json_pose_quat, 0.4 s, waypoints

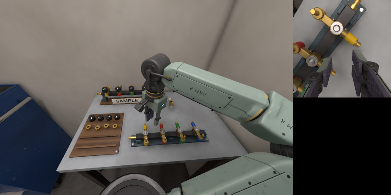R 495 -137 105, 0 0 -100, 91 41 0, 32. Base. Camera 237 -25 468, 73 -23 -64, -30 -95 0
{"arm": {"position": [0.495, -0.137, 0.105], "rotation": [0.001, -0.541, -0.841, 0.001], "gripper": 0.032}, "base": [0.000, 0.000, 0.000]}

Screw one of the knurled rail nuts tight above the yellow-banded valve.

{"arm": {"position": [0.554, -0.010, 0.077], "rotation": [-0.001, -0.337, -0.942, -0.003]}}
